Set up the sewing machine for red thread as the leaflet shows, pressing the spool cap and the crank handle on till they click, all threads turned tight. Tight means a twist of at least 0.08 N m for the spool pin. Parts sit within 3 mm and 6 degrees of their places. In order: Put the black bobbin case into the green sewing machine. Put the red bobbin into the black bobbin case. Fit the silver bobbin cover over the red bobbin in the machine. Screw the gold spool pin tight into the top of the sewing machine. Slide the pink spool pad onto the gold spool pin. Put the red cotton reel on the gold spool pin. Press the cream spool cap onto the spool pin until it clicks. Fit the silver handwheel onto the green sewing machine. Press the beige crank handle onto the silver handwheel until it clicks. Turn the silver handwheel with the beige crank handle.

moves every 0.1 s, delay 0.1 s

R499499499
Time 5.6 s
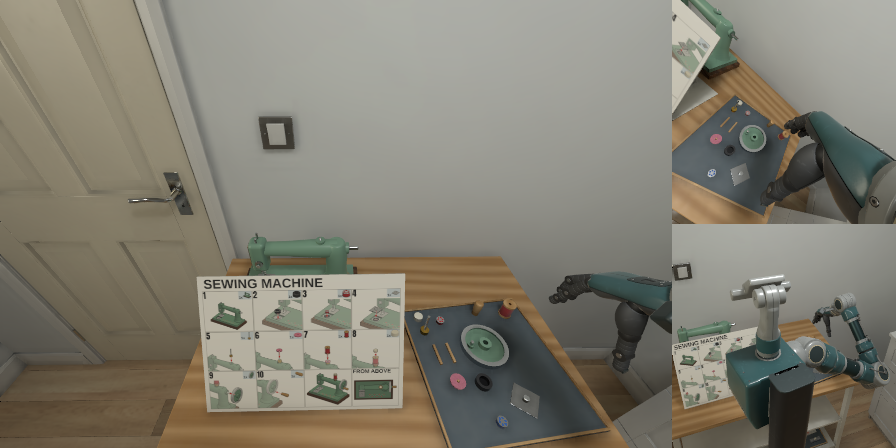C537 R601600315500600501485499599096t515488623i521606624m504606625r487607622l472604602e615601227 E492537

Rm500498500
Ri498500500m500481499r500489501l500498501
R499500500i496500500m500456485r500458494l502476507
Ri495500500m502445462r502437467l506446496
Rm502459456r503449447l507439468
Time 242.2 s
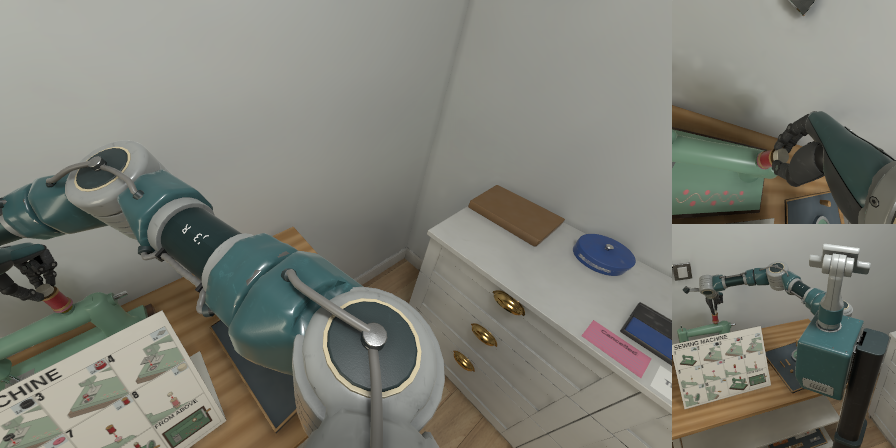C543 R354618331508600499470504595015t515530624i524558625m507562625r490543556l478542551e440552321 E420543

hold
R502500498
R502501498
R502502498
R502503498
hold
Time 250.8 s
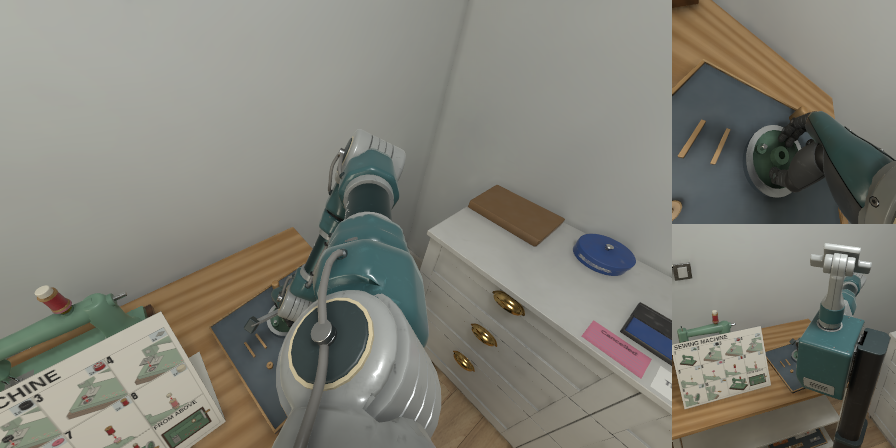C543 R466680352500600500452500588041t515519624i523575625m506574625r490540566l478539560e516562354 E420543

hold
hold
Rt500505500i500496500m500495500
hold
Rt500505500m500495500
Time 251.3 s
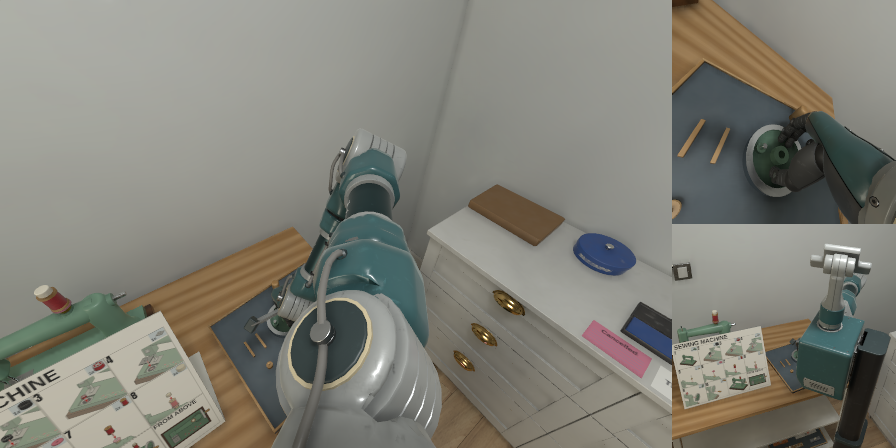C543 R467679352500600500452500588039t515520624i523574625m506573625r490540566l478539560e516562354 E420543

Rt500504500i500496500m500495500
Rt500504500m500495500
Rt500504500i500497500m500495500
Rt500504500i500497500m500495500
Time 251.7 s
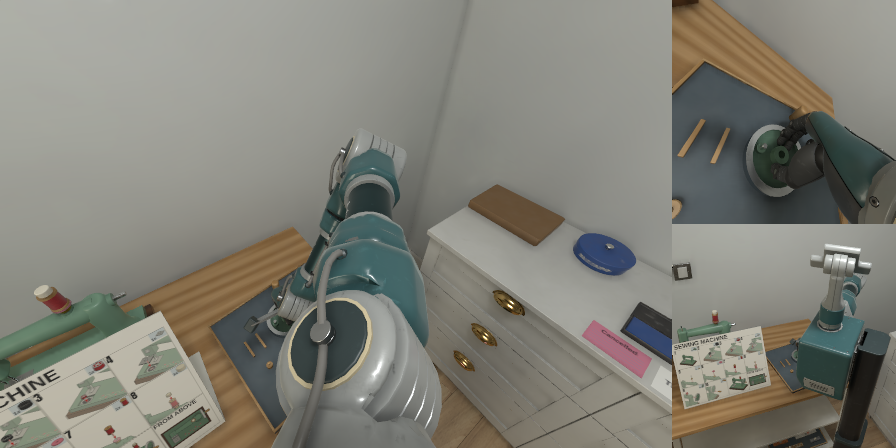C543 R466679352500600500452500588027t515525624i523569625m506566625r490540566l478539560e516562354 E420543

Rt500499500i500497500m500499500
Rt500499500i500496501
Rm500501500
Ri500495500
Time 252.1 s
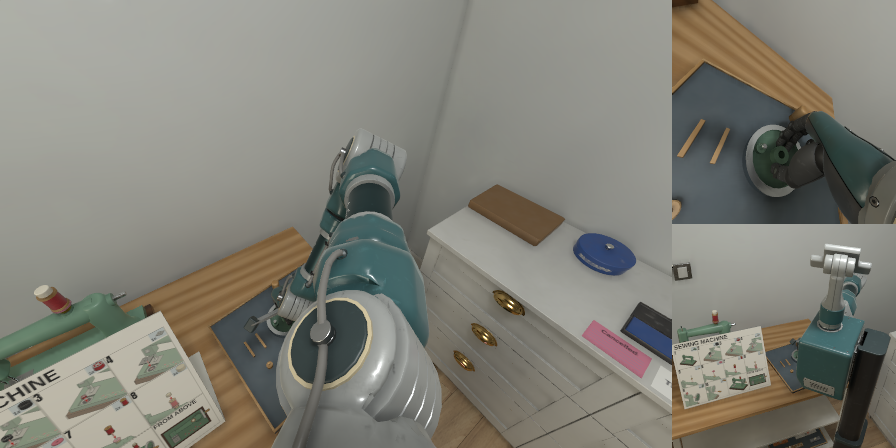C543 R466679352500600500452500588025t515525625i523565625m506564626r490540566l478539560e516562354 E420543

Ri500493500
Rt501511498i500494498m500494498r500500499l501501499
Rt502521494i499490496m499490496r500500497l501500497
Rt503530489i498486494m499487494
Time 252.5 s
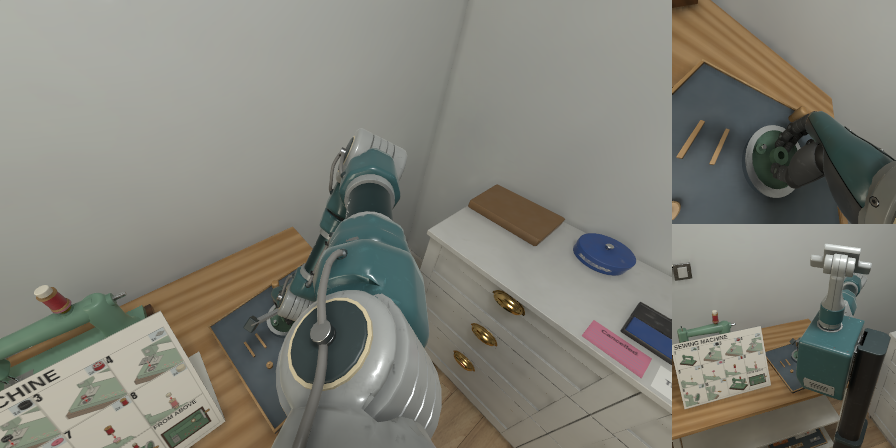C543 R466679352500600500452500588021t515526625i524562626m506563625r490540565l479539559e516562354 E420543

Rt501521493i498489496m499491496r500500497l501500497
Rt501519494m500492497r500500497l501501497
Rt501520494
Ri497488496m500491497r500500497l500500498
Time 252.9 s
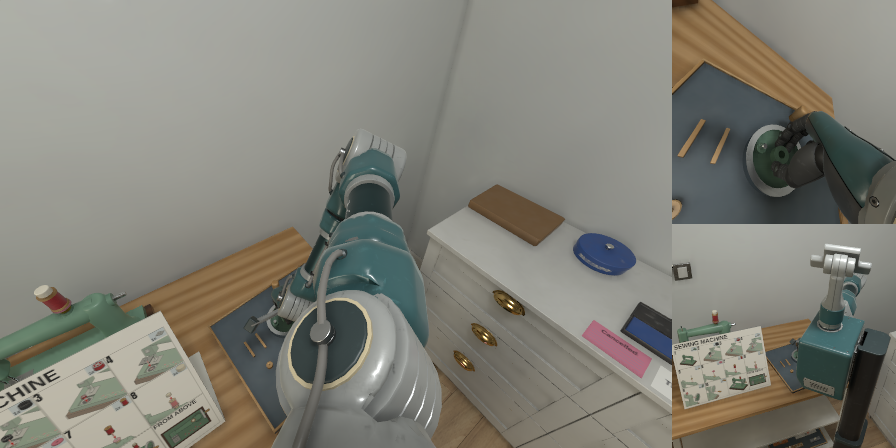C543 R466679352500600500452500588019t515528624i524562625m506562625r490540561l479540555e516562354 E420543

Rt501522493m500491496r500501497l500500498
Rl500500498
R500494499t502523493i498487496m500490496r500501498l500501498
R500485499t502523492i498487495r500501498
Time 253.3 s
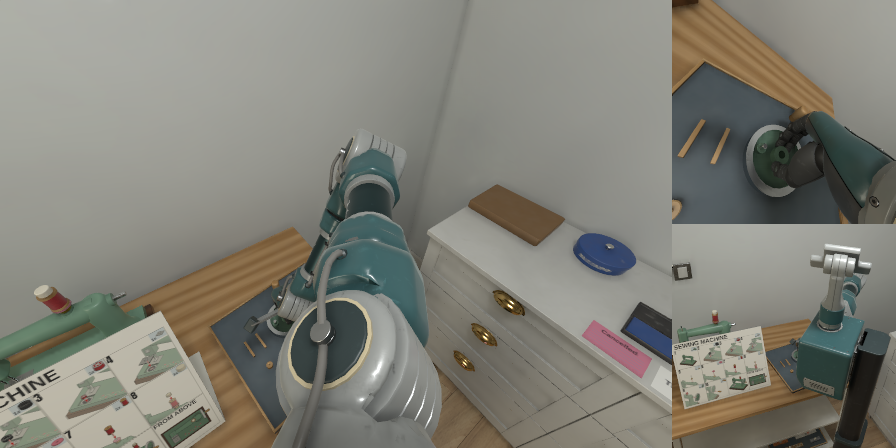C543 R467679352500600500452500588020t515528624i523563625m506562625r490541558l479540553e516562354 E420543

R496477500497502502500t502525491i498486495m500489495l500501499
R490475501493505506500t503527490i498485494m499488494r500501499l500501499
R484480502489508509500r500501499e515489498
R481488503487509509500
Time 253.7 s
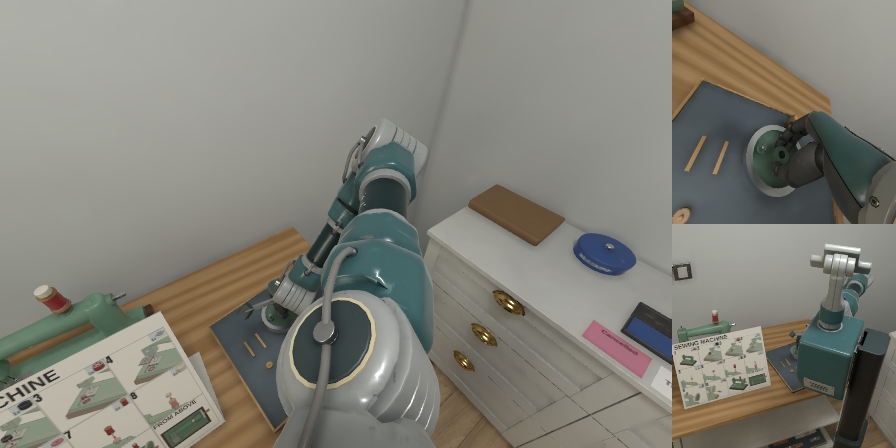C543 R463671352495600493456504590019t515528624i524562625m506562625r490542557l478541551e523558353 E420543

R480493503487508509500
R479494503487508510500
R479494503487509510500
R479494503486509510500
